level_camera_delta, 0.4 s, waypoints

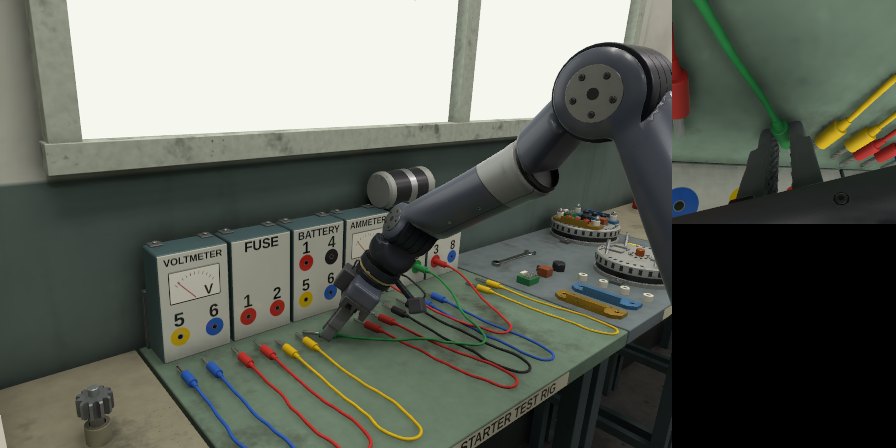R 0 408 765, -54 84 9, -16 1 -99, 13. Base. Camera 423, 1 28 96, 100 -3 0

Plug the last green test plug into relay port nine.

R500488502500500500488 B500500500
